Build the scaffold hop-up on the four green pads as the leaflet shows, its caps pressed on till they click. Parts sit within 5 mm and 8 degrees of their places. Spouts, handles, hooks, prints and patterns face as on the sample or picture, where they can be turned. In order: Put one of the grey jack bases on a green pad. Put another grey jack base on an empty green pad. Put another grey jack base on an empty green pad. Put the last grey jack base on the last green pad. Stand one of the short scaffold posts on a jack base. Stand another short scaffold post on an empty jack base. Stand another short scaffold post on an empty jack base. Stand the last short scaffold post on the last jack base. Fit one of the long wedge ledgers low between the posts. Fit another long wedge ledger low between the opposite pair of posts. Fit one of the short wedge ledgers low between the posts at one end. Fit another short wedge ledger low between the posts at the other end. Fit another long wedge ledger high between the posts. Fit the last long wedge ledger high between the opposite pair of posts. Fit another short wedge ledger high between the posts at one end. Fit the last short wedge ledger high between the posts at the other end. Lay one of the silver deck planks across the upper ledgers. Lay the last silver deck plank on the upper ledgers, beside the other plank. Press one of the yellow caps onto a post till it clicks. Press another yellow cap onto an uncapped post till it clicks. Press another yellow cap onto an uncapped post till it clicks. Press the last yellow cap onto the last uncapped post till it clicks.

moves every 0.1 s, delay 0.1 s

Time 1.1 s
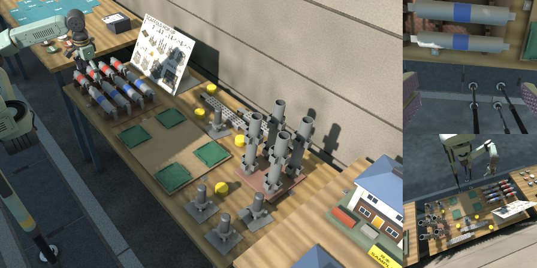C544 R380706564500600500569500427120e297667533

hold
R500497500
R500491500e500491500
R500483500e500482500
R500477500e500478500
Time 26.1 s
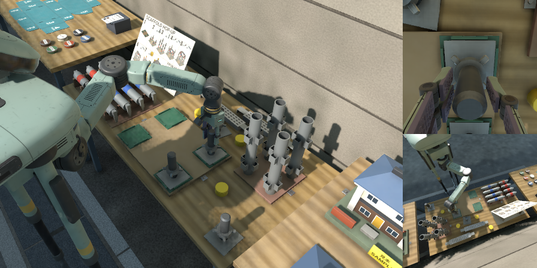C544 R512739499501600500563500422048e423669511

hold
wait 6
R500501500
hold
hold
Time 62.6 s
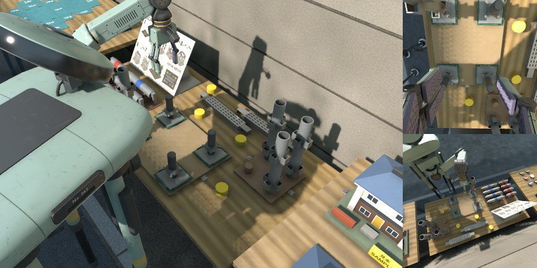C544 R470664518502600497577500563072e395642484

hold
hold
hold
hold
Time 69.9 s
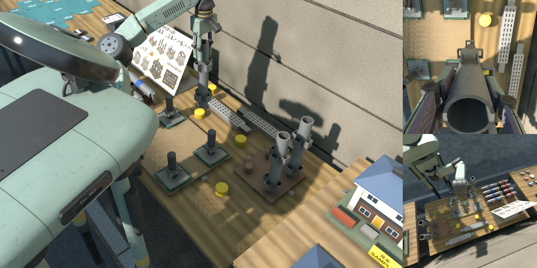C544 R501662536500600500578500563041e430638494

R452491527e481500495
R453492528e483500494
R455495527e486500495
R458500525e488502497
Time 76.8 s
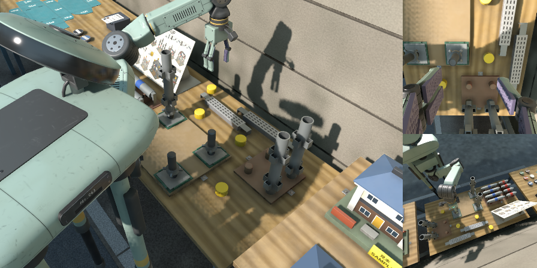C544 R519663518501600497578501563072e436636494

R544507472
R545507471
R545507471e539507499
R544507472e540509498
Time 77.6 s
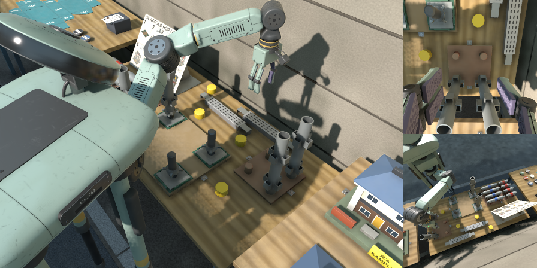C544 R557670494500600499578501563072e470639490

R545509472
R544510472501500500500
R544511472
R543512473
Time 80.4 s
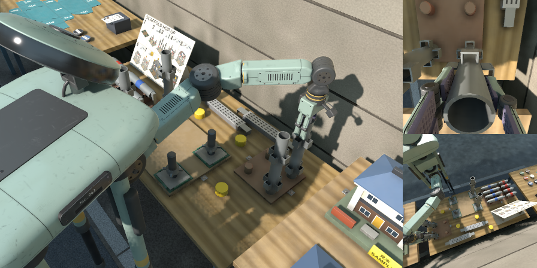C544 R594702471500600500577500563041e505655476

hold
hold
R499489500
R499477500
R499463500
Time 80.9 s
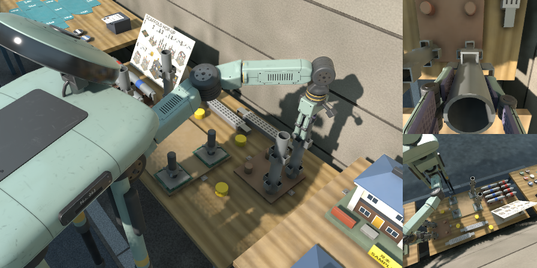C544 R593701471500600500577500563041e504655476

R497455499
R488459503
R478465508
R466468514
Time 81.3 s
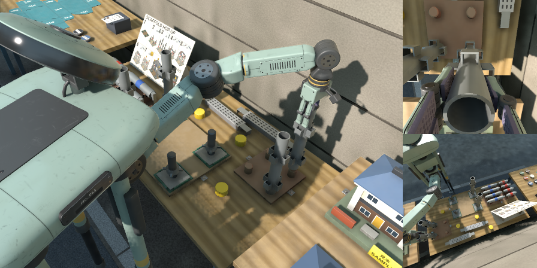C544 R592686471500600500577500563041e504648472

R458468516
R455470516
R454473515
R453475515
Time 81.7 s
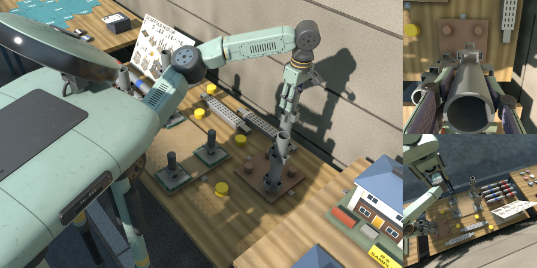C544 R575674477500600501577499563041e489641481

R452476515
R451478514
R450478514e453488509
R451479515e454490507
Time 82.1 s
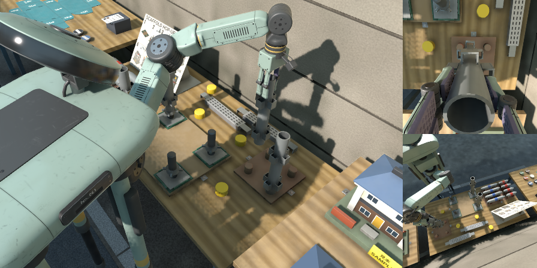C544 R554665484500600501577499563041e470636489

R450480516e454493506
R451484517e456497505
R451489519e456501504
R452497519e456506505
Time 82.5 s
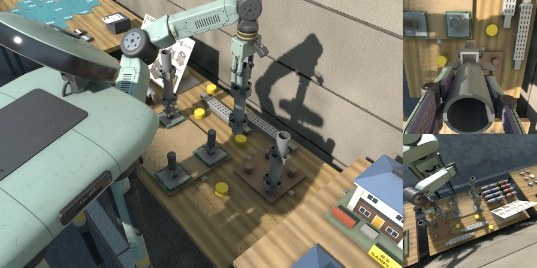C544 R533658490500600501577499563041e450633491

R456505517e458509505
R467509513e467510504
R477509509e477509503
R489505504e488505501
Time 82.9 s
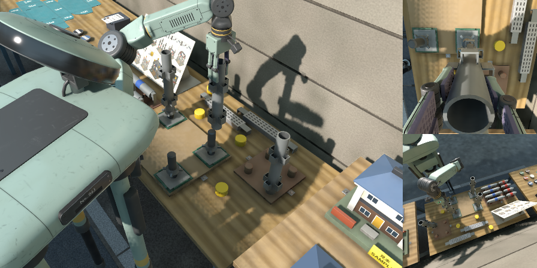C544 R515660497500600501577499563041e433636493

R496500501
hold
hold
R500500500498500499500
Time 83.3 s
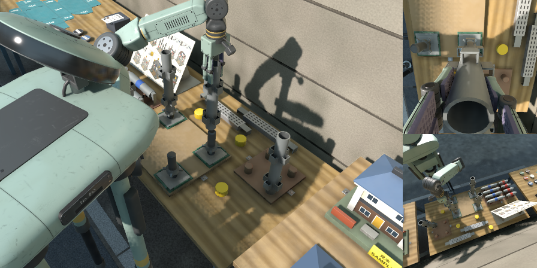C544 R512662499500600500577500563041e430638494

R500504501497501498500
R499507501497501498500
R499508500
R499508499
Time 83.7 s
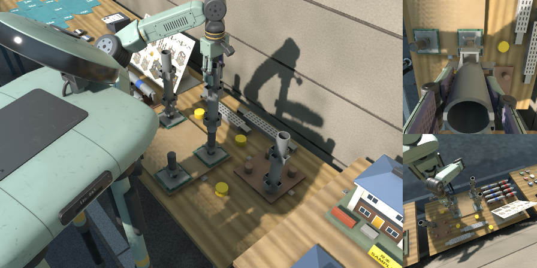C544 R512665499502600497578500563041e428640495

R500509500
R500514500
R500519500
R499521499
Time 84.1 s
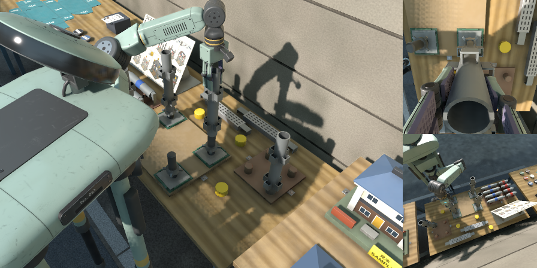C544 R512671499502600497578500563041e427644497

R500522499
R500519500
R500514500
R499510500
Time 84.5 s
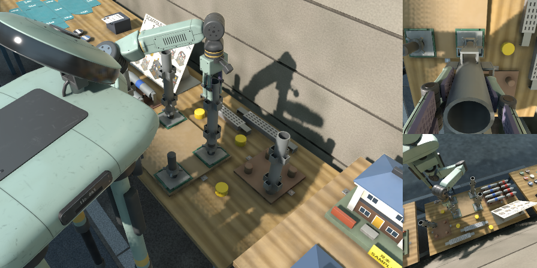C544 R512682499502600497578500563041e425649498

R499507500
R500503499
R500499499
hold
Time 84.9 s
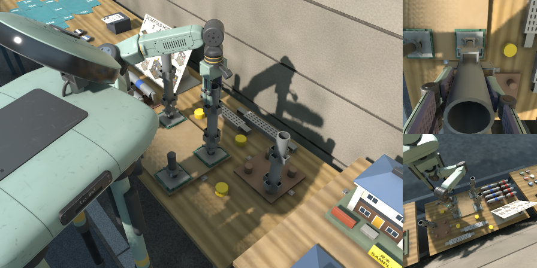C544 R512686499502600497578500563041e424651499

hold
R499501500500500500527
R500500500
R500500500
hold
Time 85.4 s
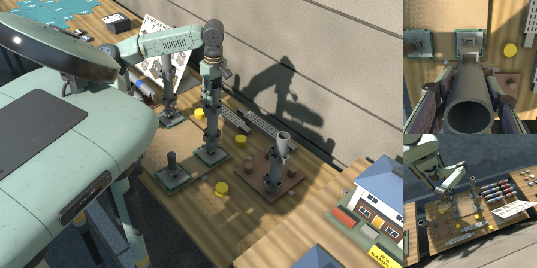C544 R512686499502600497578500563041e424651499

hold
hold
hold
hold
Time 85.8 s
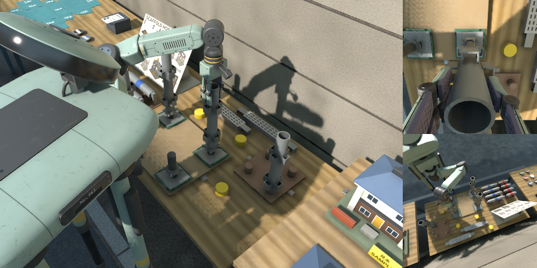C544 R512686499502600497578500563050e424651499

hold
hold
hold
R500489500
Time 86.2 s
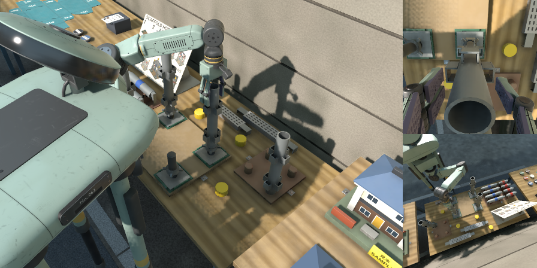C544 R512686499502600497578500563068e424651499

R500477501
R500467501
R500464500
R505467494
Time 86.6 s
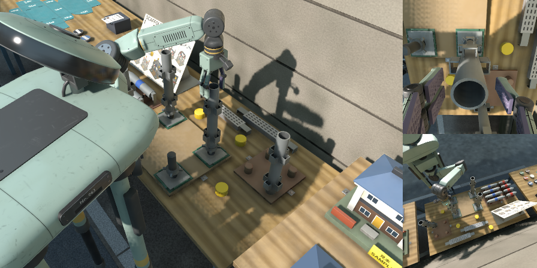C544 R512676499502600497578500563068e425647498

R512475487500500501504
R522482478501500501500
R532487470
R537494466
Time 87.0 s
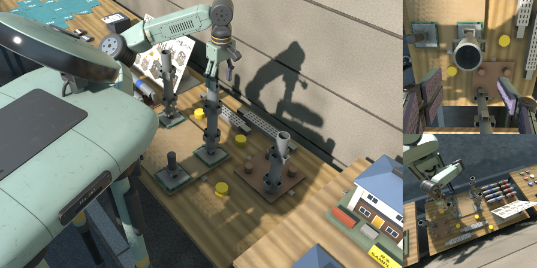C544 R519665492502600497578500563072e433640495

R540499465
R542503465501499500500e545500497
R542506466e547503496
R541509467e543501492
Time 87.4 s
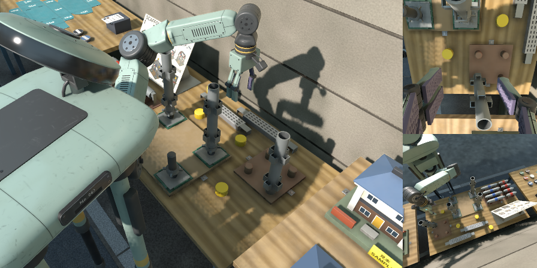C544 R537665477501600498577500563072e451636493

R540510467501500500500
R540513468e544507491
R541516468e547515492
R538520471e543514489
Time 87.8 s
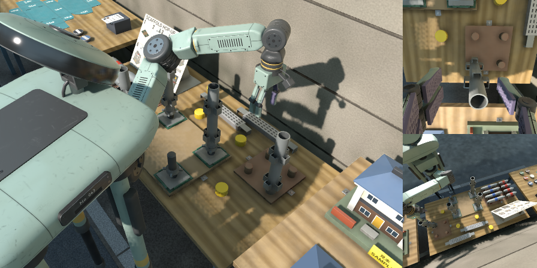C544 R554670463500600499577500563072e470637489

R534522473
R526519479501500499500
R518514487
R510508494
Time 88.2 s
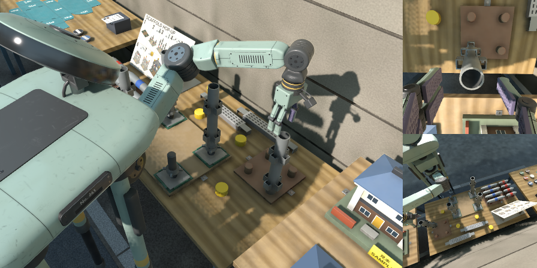C544 R568678452500600500577500563072e486642484

hold
hold
R500499500
R500501499
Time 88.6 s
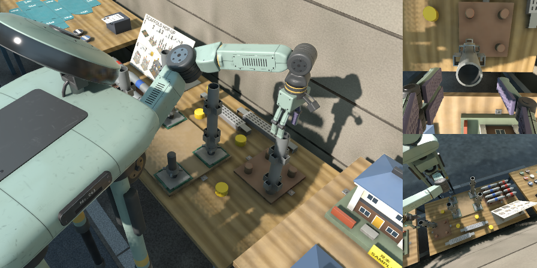C544 R569680451500600500577499563072e488643483

R500508499500501500500
R500517500
R500525500
R500530500
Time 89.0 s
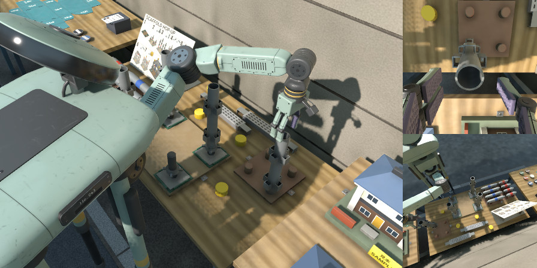C544 R569685451500600500578499563072e488644484

R500532500
R500529500
R499523500
R500517500499500500460
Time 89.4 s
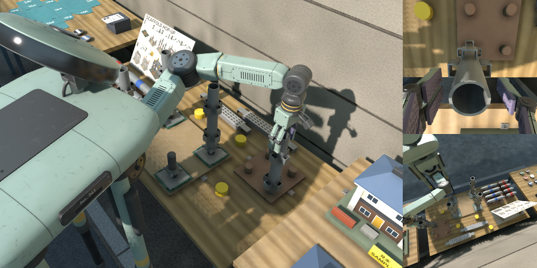C544 R569698451500600500578499563072e488650487

R500510500500500500460
R500505500500500500460
R500502500500500500460
R500501500500500500460
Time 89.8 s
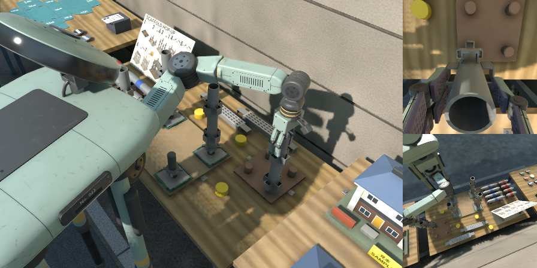C544 R569702451500600500578500563055e488652488

R500500500500500500460
R500500500500500500460
R500500500500500500490
R500500500500500500490
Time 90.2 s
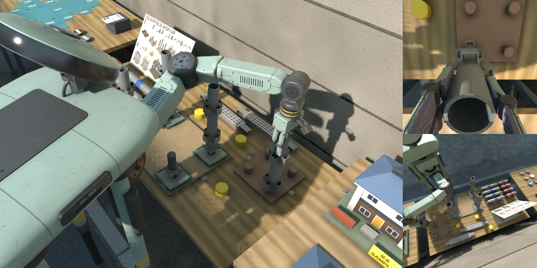C544 R569702451500600500578500563041e488652488

R500500500500500500490
hold
hold
R500489500
R500477500
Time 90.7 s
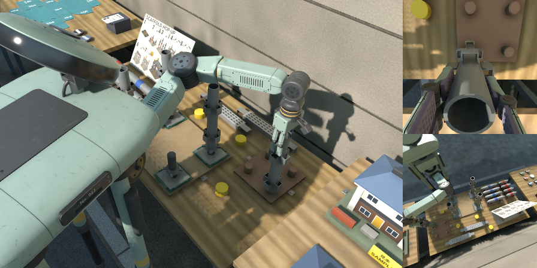C544 R569702451500600500578500563041e488652488

R499465499
R496458499
R489461501
R478468504
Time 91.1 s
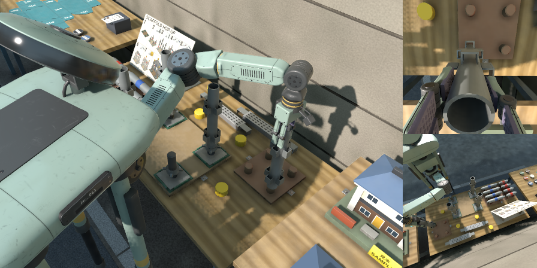C544 R569690451500600500578500563041e487647486

R465472506
R457472507
R452473507
R451474508
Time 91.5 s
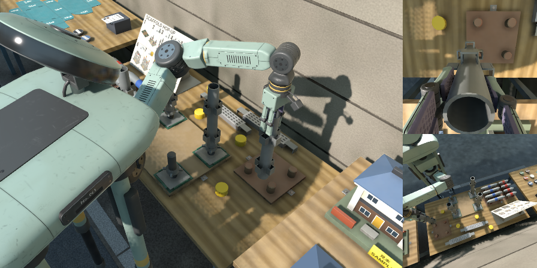C544 R556679453501600500578499563041e476642489

R452475508
R451477509
R449478509
R449480509
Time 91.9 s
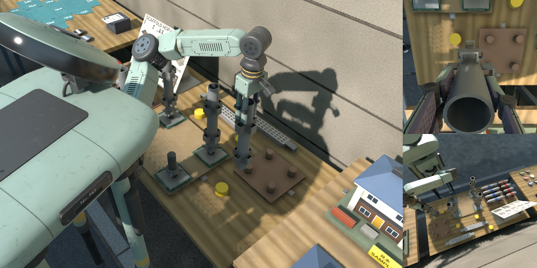C544 R535669457501600500578499563041e458639494

R450482508
R450484508
R447485509
R448486509
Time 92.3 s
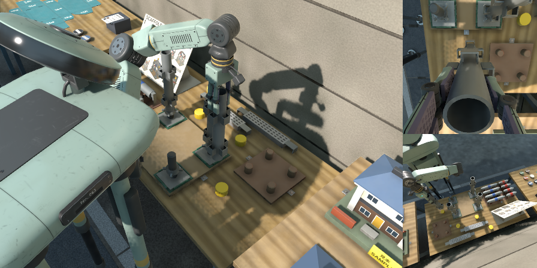C544 R513662460501600500578499563041e439640496

R447489509e448505494
R447491509e439498484
R449496509e439499479
R453501509e443505479
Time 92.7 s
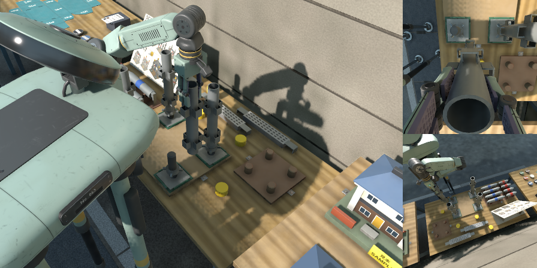C544 R491659464501600500578499563041e417642493

R465506508e457509484
R475507506e470509488
R487504503e485506494
Re496501498
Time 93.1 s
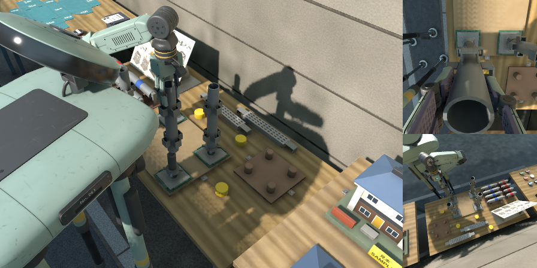C544 R475662467501600500578499563041e398645486

hold
hold
R500502500498500499500e495501498
R499507500497501499500e490504497
